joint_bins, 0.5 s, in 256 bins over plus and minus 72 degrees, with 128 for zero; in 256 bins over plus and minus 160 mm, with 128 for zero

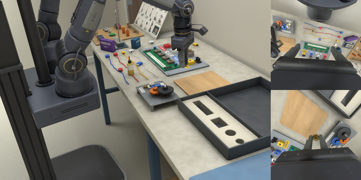R joints 12 25 -1 92 -22 60 -122, 473 -346 119, 1 0 -100, -87 -49 -1, 24. L joints -47 29 3 70 -14 96 50, 375 -48 347, 0 0 -100, 0 100 0, 110. Torso joints 449. Camera -180 -1271 616, 37 80 -47, 88 -46 -10

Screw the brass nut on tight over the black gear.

146 105 129 157 127 117 83 0 128 128 128 128 128 128 128 255 128
